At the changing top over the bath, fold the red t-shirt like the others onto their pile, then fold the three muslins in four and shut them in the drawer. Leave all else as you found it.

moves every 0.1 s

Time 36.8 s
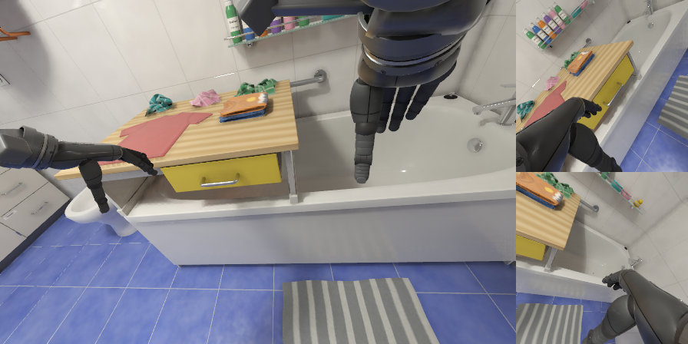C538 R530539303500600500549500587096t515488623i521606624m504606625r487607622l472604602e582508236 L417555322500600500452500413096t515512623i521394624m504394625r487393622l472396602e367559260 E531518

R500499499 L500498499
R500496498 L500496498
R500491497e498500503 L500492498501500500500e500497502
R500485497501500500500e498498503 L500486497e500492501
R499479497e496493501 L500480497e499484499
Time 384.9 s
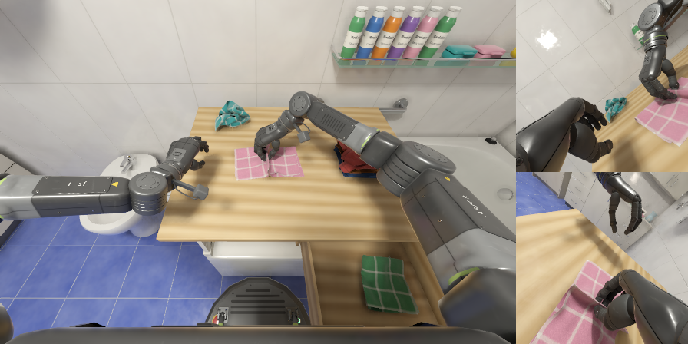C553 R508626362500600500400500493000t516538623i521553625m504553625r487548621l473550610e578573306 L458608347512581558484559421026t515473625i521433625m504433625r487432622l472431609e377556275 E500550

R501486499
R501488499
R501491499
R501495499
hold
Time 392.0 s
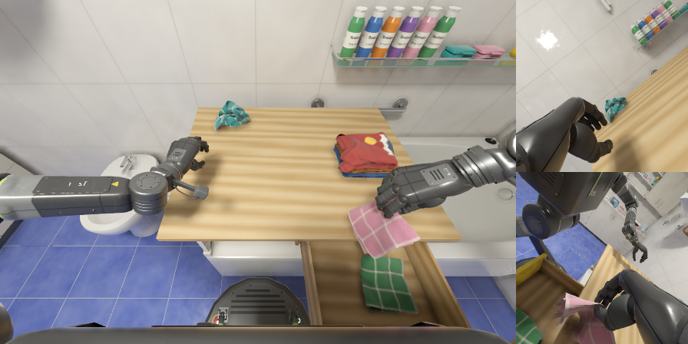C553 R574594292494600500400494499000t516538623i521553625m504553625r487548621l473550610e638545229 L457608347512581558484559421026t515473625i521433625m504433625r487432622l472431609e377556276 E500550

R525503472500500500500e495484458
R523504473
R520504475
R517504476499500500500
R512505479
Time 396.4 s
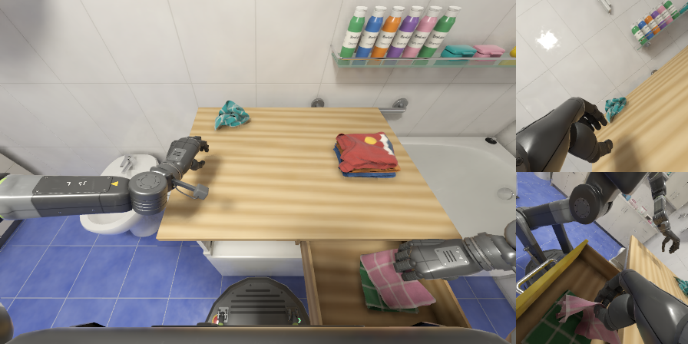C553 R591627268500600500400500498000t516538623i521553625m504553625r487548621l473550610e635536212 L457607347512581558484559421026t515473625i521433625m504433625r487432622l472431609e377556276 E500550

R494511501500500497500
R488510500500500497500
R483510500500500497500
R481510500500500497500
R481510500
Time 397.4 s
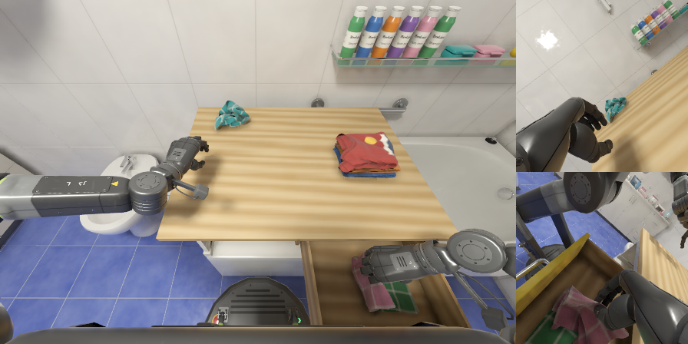C553 R576639268508600500400508498000t516538623i521553625m504553625r487548621l473550610e638543224 L457608347512581558484559421026t515473625i521433625m504433625r487432622l472431609e377556276 E500550

R484511500500500498500
R484511500500500498500
R485510500
R485510500501500498500
R485511500
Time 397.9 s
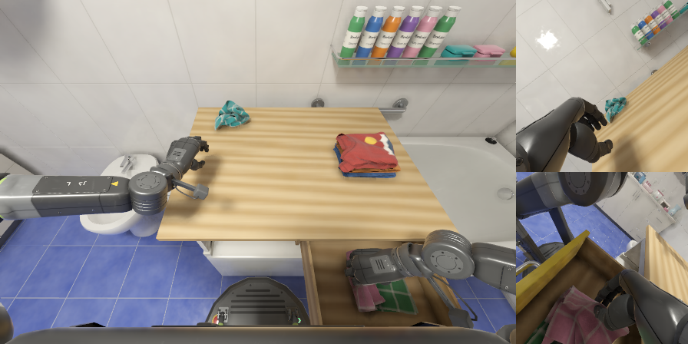C553 R569645268512599501401512498000t516538623i521553625m504553625r487548621l473550610e638550232 L457608347512581558484559421026t515473625i521433625m504433625r487432622l472431609e377556276 E500550

R485512500500500498500
R486512501
R486512501500500498500
R486512500
R486512499500500498500
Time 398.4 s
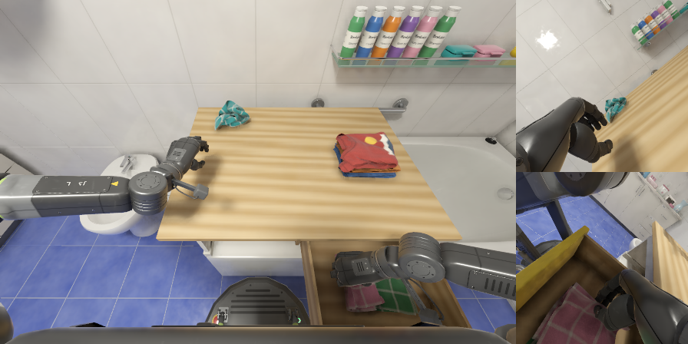C553 R562651268514599500401514499000t516538623i521553625m504553625r487548621l473550610e637559240 L457608347512581558484559421026t515473625i521433625m504433625r487432622l472431609e377556276 E500550

R487512500
R487512500500500499500
R487512500500500499500
R488512500
R490511500500500499500e495512512
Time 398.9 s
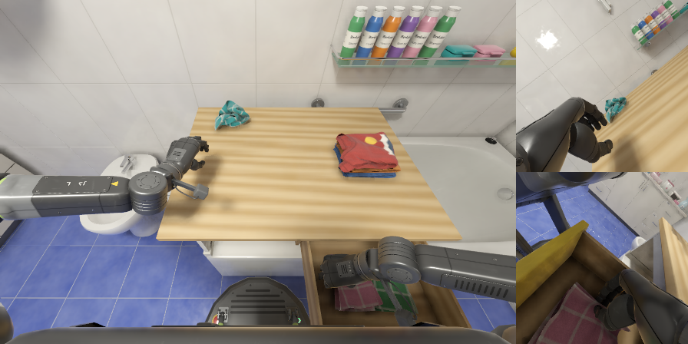C553 R556657268516599500401516498000t516538623i521553625m504553625r487548621l473550610e635567247 L457608347512581558484559421026t515473625i521433625m504433625r487432622l472431609e377556276 E500550

R491509500e495510511
R493507501501500499500
R495506500
R496503500
R498502500
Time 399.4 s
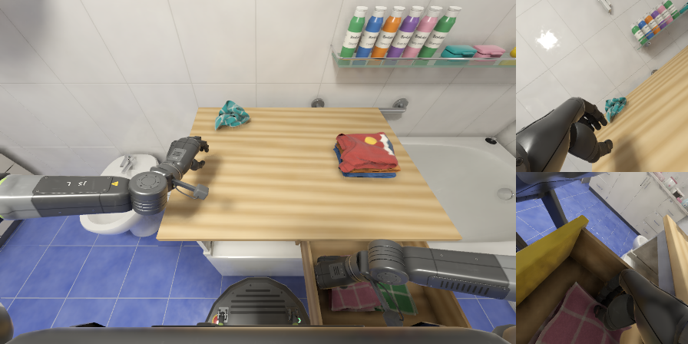C553 R553661268518598501402518499000t516538623i521553625m504553625r487548621l473550610e633572251 L457608347512581558484559421026t515473625i521433625m504433625r487432622l472431609e377556276 E500550

hold
R499500500
hold
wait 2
R500498500500500501500t500506498i499497499m500499499r500502500l500501500
R502497500t500501500i500502500m500504500r500507501l498507500
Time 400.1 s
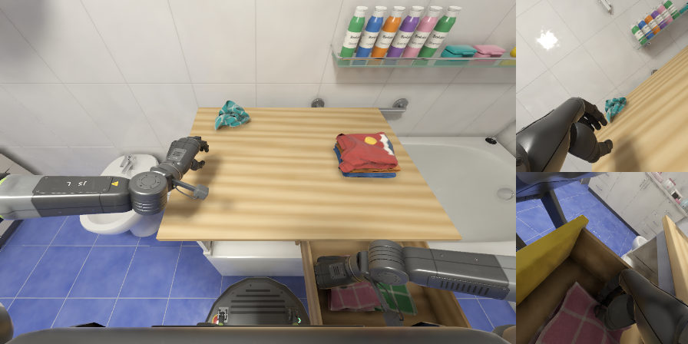C553 R553661268516599501401516499000t515538623i521553625m504553625r487549621l473551610e633572251 L457608347512581558484559421026t515473625i521433625m504433625r487432622l472431609e377556276 E500550

R503497500500500502500t500495501i500508500m500509500r500511500l499512500
R504498500499500503500t500492502i500510501m500510501r500514501l500514500
R504498500i500509501r501509500l501509500
R503498500500500502500r500505500l501505500
hold
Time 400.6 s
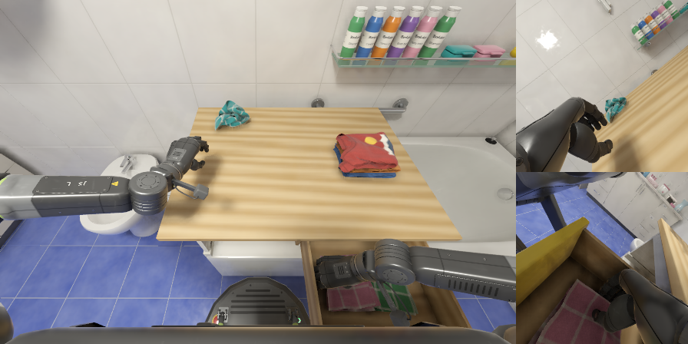C553 R554660268512599500401512499018t515531625i521563626m504563625r487563622l473565610e634569249 L457608347512581558484559421026t515473625i521433625m504433625r487432622l472431609e377556276 E500550

hold
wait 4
R501500500
R501500499
hold
hold
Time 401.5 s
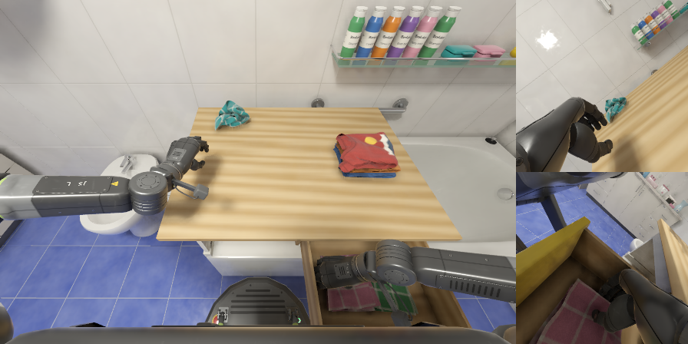C553 R554661268512599500401512499018t515530625i521564626m504563625r487563622l473566610e634568248 L457608347512581558484559421026t515473625i521433625m504433625r487432622l472431609e377556276 E500550

hold
R500496500
R500493500500500501500
R500487501500500502500
R500481501500500502500
R501477501499500503500
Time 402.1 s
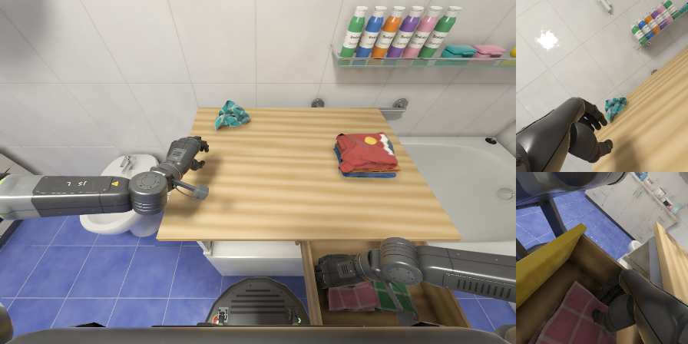C553 R554656268510599500401510499018t515530625i521564626m504563625r487563622l473566610e635565247 L457608347512581558484559421026t515473625i521433625m504433625r487432622l472431609e377556276 E500550

R502475501499501503500
R506476502500501504500
R511477502500501504500
R517478503500502504500
R519477503500502504500
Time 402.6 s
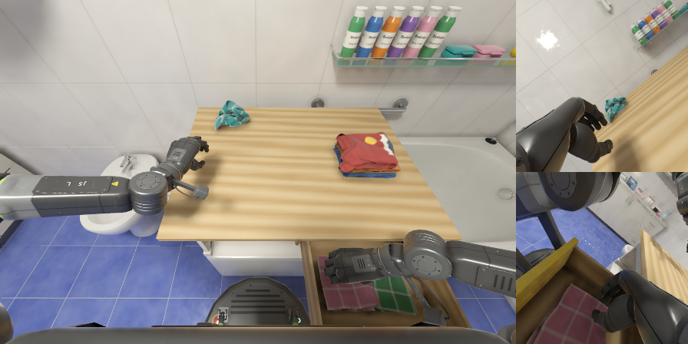C553 R559644269504600500400504501018t515530625i521564626m504563625r487563622l473566610e638555238 L457608347512581558484559421026t515473625i521433625m504433625r487432622l472431609e377556276 E500550

R519478503500502504500
R518478503500503504500
R517478504500504504500
R516478504500504504500
R517479504500504503500
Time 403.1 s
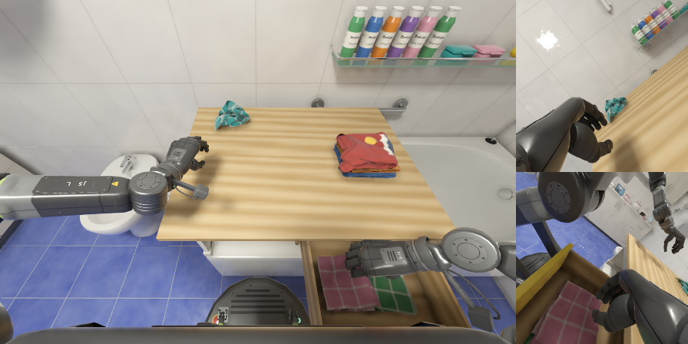C553 R568633270496600500400496506018t515530625i521564626m504563626r487563622l473566610e638544225 L457608347512581558484559421026t515473625i521433625m504433625r487432622l472431609e377556276 E500550

R517480503500504503500
R515482503500504503500
R513484503500503503500e496494481
R510488503500502502500
R506493502
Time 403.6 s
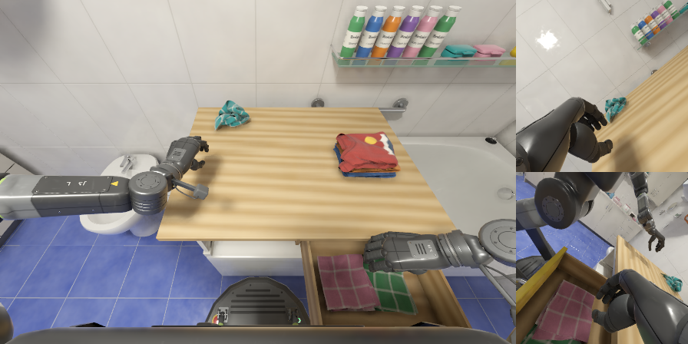C553 R575624272491600501401491512018t515530625i521564626m504563625r487563622l473566610e636538215 L457607347512581558484559421026t515473625i521433625m504433625r487432622l472431609e377556276 E500550

R503496501
hold
hold
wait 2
R501503502500500499500t500504500i500497500m500497500r500497500l500497500
R504507503499499498500t500503499i500498499m500499499r500495500l500495500
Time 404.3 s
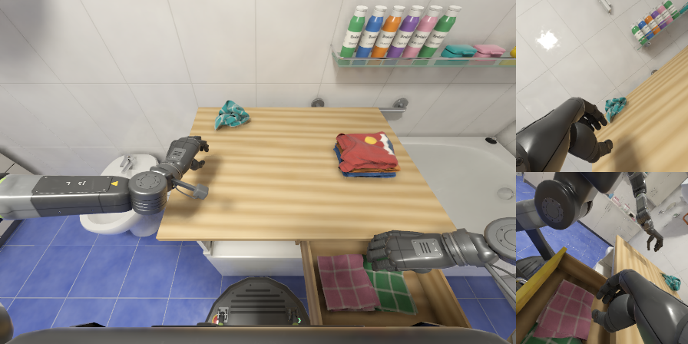C553 R576623272491600501401491512018t515530625i521564626m504563626r487563622l473566610e636538214 L457607347512581558484559421026t515473625i521433625m504433625r487432622l472431609e377556276 E500550

R508513505499498496500t500508498i500496499m500498499
R511518506499496494500t499501500i500498500m500499500
R512521507500496492500t500503499i500498500
R513522507500496492500t500506498i500497499m500498499
R513523507500496492500t500500501i500499500m500498500
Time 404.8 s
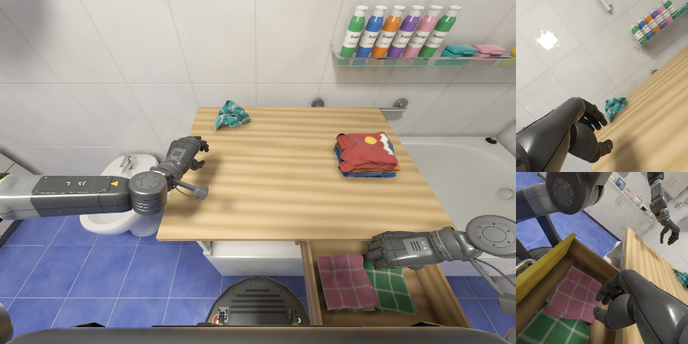C553 R581632274501600500400501507009t515536624i521560625m504561625r487559622l473561610e637542221 L457607347512581558484559421026t515473625i521433625m504433625r487432622l472431609e377556276 E500550

R513523506499496492500t500499500m500499500
R512523505499496493500t500501500i500499500m500499500
R512523505500497494500t500498500i500499500m500499500
R511523504500498495500t500502500
R510522504500498495500t500505499i500498500m500499500
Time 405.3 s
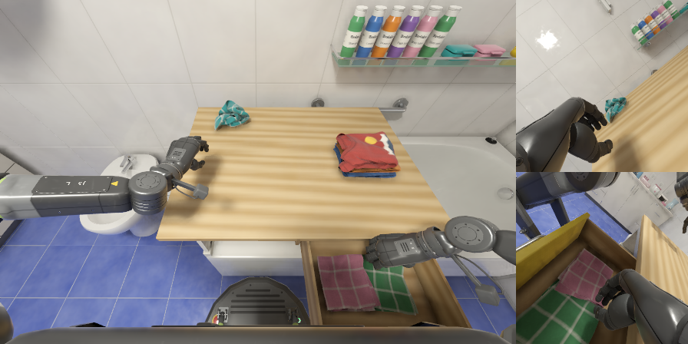C553 R589645277513599499401513501006t515537623i521558625m504559625r487559622l473561610e638547229 L457607347512581558484559421026t515473625i521433625m504433625r487432622l472431609e377556276 E500550

R508517503500498496500t501510497i500496498m500498499
R505510502t500497501i500501500m500500501
R502504501i500502501m500500501
R501501501500500499500m500501501
hold
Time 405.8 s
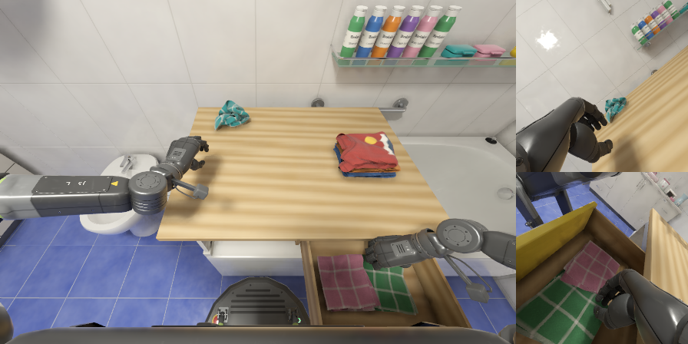C553 R592651278517599500401517499007t515537624i521558625m504558626r487559622l473561610e638550232 L457607347512581558484559421026t515473625i521433625m504433625r487432622l472431609e377556276 E500550

Rl499500499
hold
R499501500
R500503501
R500504501
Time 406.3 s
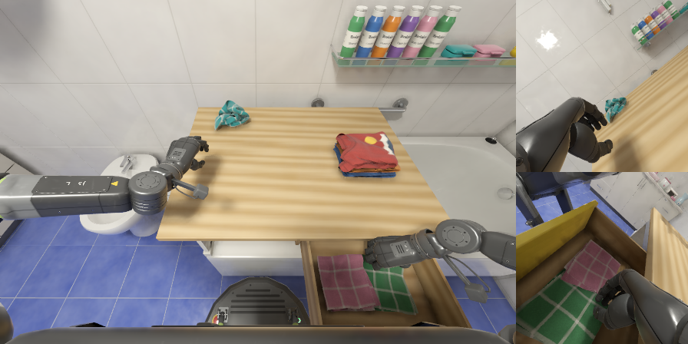C553 R592652278517598500402517499008t515536624i521558625m504559626r487559622l473561609e638550232 L457607347512581558484559421026t515473625i521433625m504433625r487432622l472431609e377556276 E500550

R501505501
R501506501
R502506501
R502505501
R502505501l499500501
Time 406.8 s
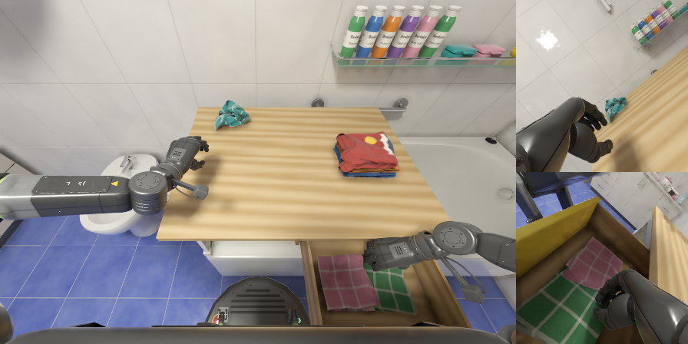C553 R593655278517598500402517499008t515536624i521558625m504559626r487559622l472561609e638551234 L457607347512581558484559421026t515473625i521433625m504433625r487432622l472431609e377556276 E500550

R501505501
R502505501
R503505501
R503505501
R502505501
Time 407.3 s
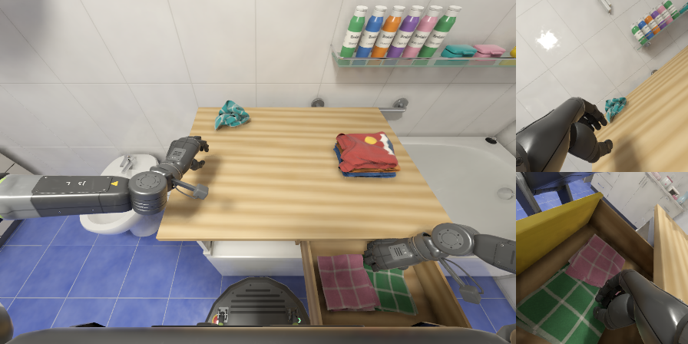C553 R594657278517598500402517499008t515536624i521558625m504559626r487559622l472561610e638552235 L457607347512581558484559421026t515473625i521433625m504433625r487432622l472431609e377556276 E500550

R502505501
R503505501
R504504501l501500500
R504504501
R503504501
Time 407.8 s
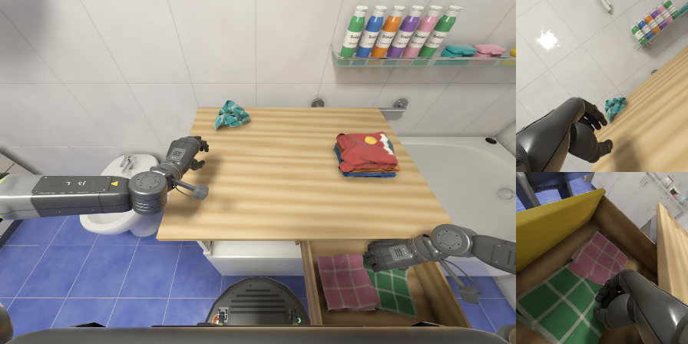C553 R596660278517598501402517499007t515536624i521558625m504558625r487559622l472561610e638553236 L457607347512581558484559421026t515473625i521433625m504433625r487432622l472431609e377556276 E500550

R504504501
R504505500
R505505501
R505504501
R505504500i500501500
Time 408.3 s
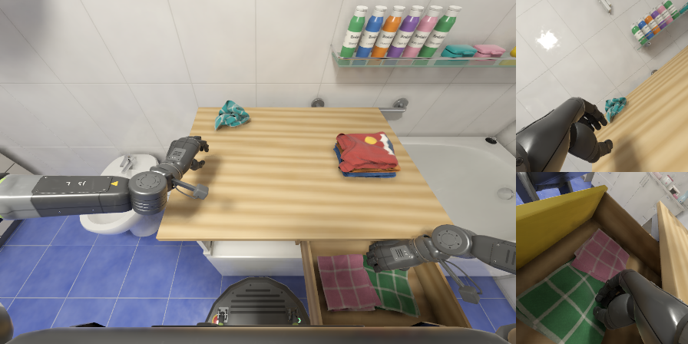C553 R598662278517599500402517499007t515536624i521558625m504558625r487558622l473561610e638554236 L457607347512581558484559421026t515473625i521433625m504433625r487432622l472431609e377556276 E500550

R499499500500500500500
hold
hold
Rm500501500
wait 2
R501498500499501500500
